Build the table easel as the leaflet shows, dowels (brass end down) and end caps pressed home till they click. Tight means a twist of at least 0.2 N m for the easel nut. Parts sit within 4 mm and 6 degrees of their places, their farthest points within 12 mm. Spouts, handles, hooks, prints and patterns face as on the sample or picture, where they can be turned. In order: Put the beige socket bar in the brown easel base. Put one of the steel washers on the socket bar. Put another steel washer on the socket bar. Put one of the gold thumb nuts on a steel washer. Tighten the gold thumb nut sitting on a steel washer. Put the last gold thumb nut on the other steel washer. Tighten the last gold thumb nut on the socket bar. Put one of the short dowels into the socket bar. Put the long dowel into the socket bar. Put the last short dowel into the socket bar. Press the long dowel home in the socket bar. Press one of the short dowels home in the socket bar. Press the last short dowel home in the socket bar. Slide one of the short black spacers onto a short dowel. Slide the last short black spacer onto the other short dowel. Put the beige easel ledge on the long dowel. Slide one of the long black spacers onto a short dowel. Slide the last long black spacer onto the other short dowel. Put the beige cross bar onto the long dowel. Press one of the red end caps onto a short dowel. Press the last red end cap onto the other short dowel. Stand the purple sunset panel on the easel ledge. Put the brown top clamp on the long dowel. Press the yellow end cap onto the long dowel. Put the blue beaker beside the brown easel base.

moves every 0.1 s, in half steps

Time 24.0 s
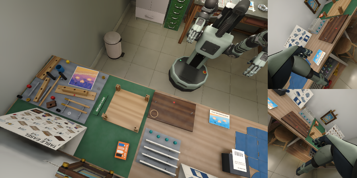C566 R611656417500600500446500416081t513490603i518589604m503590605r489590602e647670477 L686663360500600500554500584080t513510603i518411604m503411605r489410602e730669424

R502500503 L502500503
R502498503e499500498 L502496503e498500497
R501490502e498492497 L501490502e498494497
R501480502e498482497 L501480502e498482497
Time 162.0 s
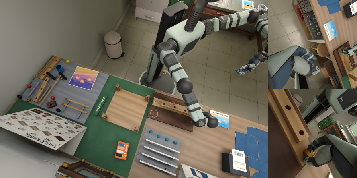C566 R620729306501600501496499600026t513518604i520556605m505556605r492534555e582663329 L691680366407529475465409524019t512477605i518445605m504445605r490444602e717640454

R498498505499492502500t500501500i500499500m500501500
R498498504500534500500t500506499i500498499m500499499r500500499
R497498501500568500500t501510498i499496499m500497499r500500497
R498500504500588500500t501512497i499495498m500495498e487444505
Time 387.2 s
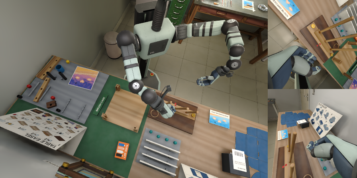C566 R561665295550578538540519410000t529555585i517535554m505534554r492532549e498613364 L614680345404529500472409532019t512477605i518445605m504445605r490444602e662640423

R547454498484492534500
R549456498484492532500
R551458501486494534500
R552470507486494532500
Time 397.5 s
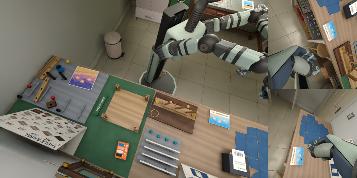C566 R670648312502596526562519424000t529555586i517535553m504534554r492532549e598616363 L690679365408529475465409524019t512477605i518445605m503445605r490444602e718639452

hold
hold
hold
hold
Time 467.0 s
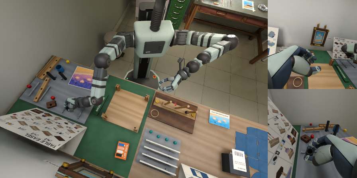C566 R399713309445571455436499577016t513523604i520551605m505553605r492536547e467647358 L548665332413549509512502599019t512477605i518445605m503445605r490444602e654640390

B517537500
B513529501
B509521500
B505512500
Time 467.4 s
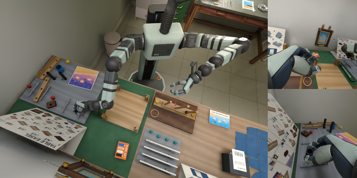C566 R416713303445571455436499577016t513523604i520551605m505553605r492536547e480647354 L564665326413549509512502599019t512477605i518445605m503445605r490444602e668640386

hold
hold
hold
hold
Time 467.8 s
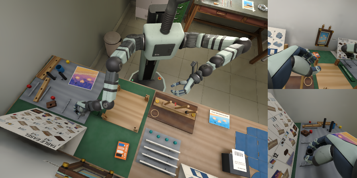C566 R415713303445571455436500577016t513523604i520551605m505553605r492536547e481647353 L564665326414549509512502599019t512477605i518445605m503445605r490444602e669640385

hold
hold
hold
hold
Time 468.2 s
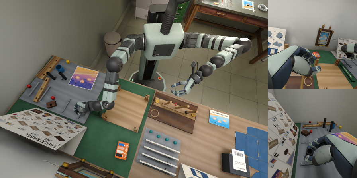C566 R416713303445571455436499577016t513523604i520551605m505553605r492536547e482647353 L565665326414549509512502599019t512477605i518445605m503445605r490444602e669640385

R507496504500494500500 L514500503
R519494503500488500500 L533502501
R534488504498478499500 L561506500
R546484506499470497500 L581508499
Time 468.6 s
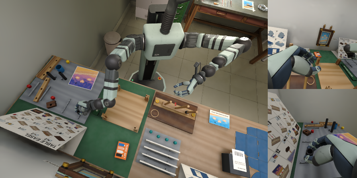C566 R419712303450571451430500571016t513523604i520551605m505553605r492536547e481642356 L571666325414549509512502599019t512477605i518445605m503445605r490444602e673643389

R553482507499466497500i499497499 L595510499500498500500
R554484505501464498500t500509497i499496498m500494497 L598510501
R555486503499462497500t500508498i499497499r500501499 L599510499
R552484504499464497500 L598510497
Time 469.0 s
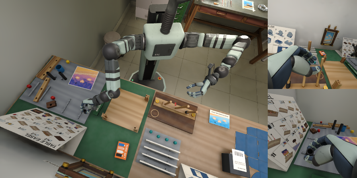C566 R431709303465571439414501550016t513523604i520550605m505552605r492536547e478631364 L591668324413549509511502599019t512477605i518445605m503445605r490444602e681650400

R552484504499464497500t500509498 L598512499
R552484504499464497500t500508498m500495498 L598510499500498500500
R552486504499462497500 L598512499500498500500
R552486504499462497500 L597510500
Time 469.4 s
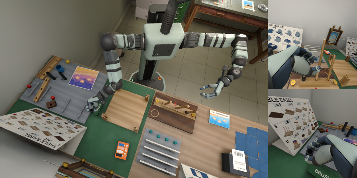C566 R442706303481572433404502529016t513523604i520551605m505552605r492537546e476623372 L609670323413549508510501599019t512477605i518445605m503445605r490444602e686656410

R553484502499464497500 L597510500
R551484502501464498500 L598510499498498499500
R551484502501464498500 L598510499
R551486502499462497500 L597510500
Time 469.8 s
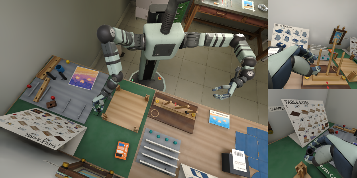C566 R455703303503572430400503499016t513523604i520551605m505552605r492537546e472619380 L633673322413549507509502600019t512477605i518445605m503445605r490444602e687660415

R551486502499462497500 L592510500
R553484502499462497500 L585510501
R553484502499462497500 L563506501500498500500
R552484500499462497500 L540502501
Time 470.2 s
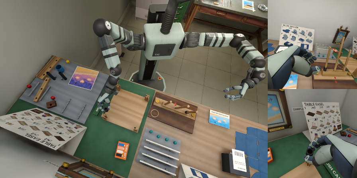C566 R467700304523571434404505472016t513523604i520551605m505552605r492537546e466617389 L651675322413549507509502600019t512477605i518445605m503445605r490444602e688660415

R552484500499462497500 L520500501
R552486500499462497500
R554484501499460497500
R554484501501460498500e498494517
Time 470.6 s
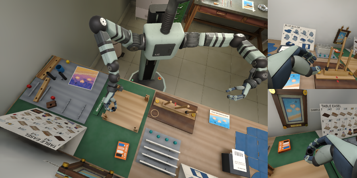C566 R479696304541571442416506446016t513523604i520551605m505552605r492537546e460619396 L653675322413549506508502600019t512477605i518445605m503445605r490444602e687659415

R554484501499462497500e527474505
R554484501499462497500e530474498
R554484501499462497500e514488498
R554484501499462497500
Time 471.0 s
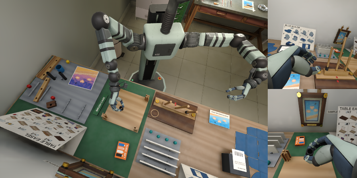C566 R490694304555570454432506427016t513523604i520551605m505552605r492537546e465615397 L653675322413549506508502600019t512477605i518445605m503445605r490444602e687659415

R552484500499462497500
R553484498499462497500
R555484499501462498500
R555484499501462498500
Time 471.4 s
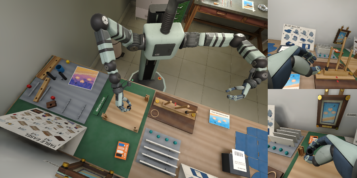C566 R503690304567569474458507410016t513523604i520551605m505552605r492537546e464616395 L653675322413549506508502600019t512477605i518445605m503445605r490444602e687659415

R555484499500462496500
R555484499500462496500
R555484499499462497500
R555484499499462497500
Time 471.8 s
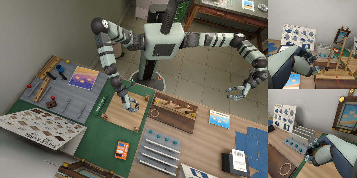C566 R515687304573568494485508402016t513523604i520551605m505552605r492537546e464618391 L653675322413549506508502600019t512477605i518445605m503445605r490444602e687659415

R555484499499462497500
R554484501499464497500
R554484501499464497500
R555484499499464497500
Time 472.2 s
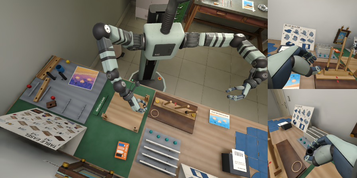C566 R528684304573567514512508401016t513523604i520551605m505552605r492537546e467620383 L653675322413549506508502600019t512477605i518445605m503445605r490444602e687659415

R553484498499464497500
R553484498499464497500
R555486499499464497500
R556486500499464497500
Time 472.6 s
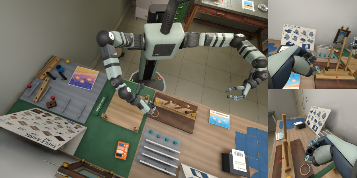C566 R539681304568566533538507408016t513523604i520551605m505552605r492537546e472623374 L653675322413549506508502600019t512477605i518445605m503445605r490444602e687659415

R555484499499464497500
R555484499501464498500
R556484500501464498500
R556484500500464496500
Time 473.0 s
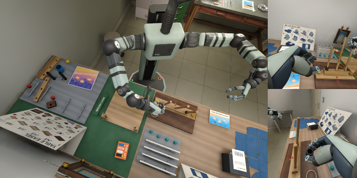C566 R551678304557565550561507421016t513523604i520551605m505552605r492537546e480629364 L653675322413549506508502600019t512477605i518445605m503445605r490444602e687659415

R554484501500464496500
R549486501499468497500
R538490501499476497500
R526492502499484497500 L498498504
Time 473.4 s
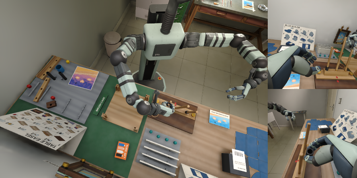C566 R562675304545564562578505437016t513523604i520551605m505552605r492537546e488637355 L653675322413549506508502600019t512477605i518445605m503445605r490444602e687659415

R510496503500492500500
hold
hold
hold
hold
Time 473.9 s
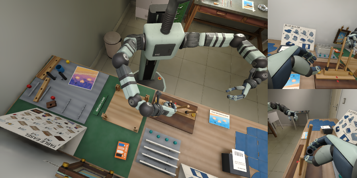C566 R563675304543564564580506440016t513523604i520551605m505552605r492537546e490639353 L653675322413549506508502600019t512477605i518445605m503445605r490444602e687659415

R496498503 L495498502
R495498502
hold
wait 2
R498500504
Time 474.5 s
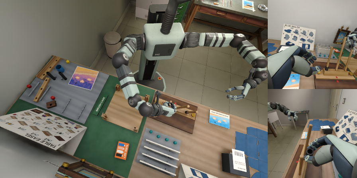C566 R563675304543564564580506440016t513523604i520551605m505552605r492537546e490639353 L653675322413549506508502600019t512477605i518445605m503445605r490444602e687659415

R499500506
R500498509
R501498512501500498500 L496498503
R503500513
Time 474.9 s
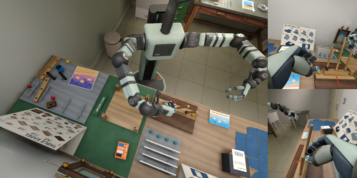C566 R563675305543564564580505440016t513523604i520551605m505552605r492537546e490638354 L653675322413549506508502600019t512477605i518445605m503445605r490444602e687659415

R503500513499500497500
R503498513i500499500m500496499
R503498513501500498500
R503498513
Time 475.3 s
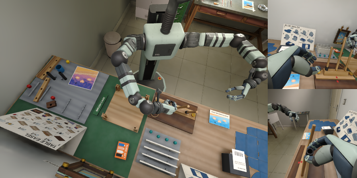C566 R564675307544563564580505440016t513523604i520551605m506553605r492537546e489637355 L653675322413549506508502600019t512477605i518445605m503445605r490444602e687659415

R503500513501500498500
R502502510
R501504507
R501506507
